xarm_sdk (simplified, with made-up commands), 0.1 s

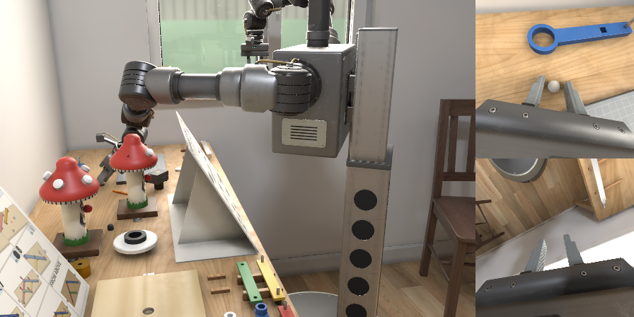R 379 -456 313, 0 0 -100, 96 29 0, 33. L 726 133 18, 64 7 -76, 11 -99 0, 37. Camera -170 1272 518, 33 -90 -30, -94 -34 -1
right.set_servo_cartesian([379.1, -456.2, 313.2, -179.8, -0.1, 106.6])
right.set_gripper_position(257)
left.set_servo_cartesian([726.1, 133.3, 18.3, 179.9, -40.2, 6.2])
left.set_gripper_position(285)

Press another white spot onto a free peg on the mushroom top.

right.set_servo_cartesian([378.9, -456.3, 313.3, -179.8, -0.1, 106.6])
left.set_servo_cartesian([726.4, 133.5, 18.2, 179.8, -40.2, 6.2])
left.set_gripper_position(0)
